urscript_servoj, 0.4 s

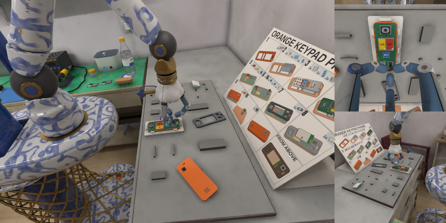R joints -9 25 -21 122 15 36 -73, 438 -59 55, 0 0 -100, 64 77 0, 14, tips 0 -15 132, 13 8 132, -13 7 132. Torso joints 456. Base. Camera 373 -513 453, 8 77 -63, 97 -21 -12
servoj([-0.1619, 0.4330, -0.3706, 2.1241, 0.2642, 0.6280, -1.2697])
rq_move(230)
set_thumb([0.000, -0.015, 0.132])
set_index([0.013, 0.008, 0.132])
set_middle([-0.013, 0.007, 0.132])
set_torso([0.456])
set_base([0.000, 0.000, 0.0000])

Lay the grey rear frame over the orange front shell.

servoj([-0.2003, 0.4081, -0.4145, 2.1172, 0.2636, 0.6666, -1.2704])
rq_move(229)
set_middle([-0.013, 0.008, 0.132])
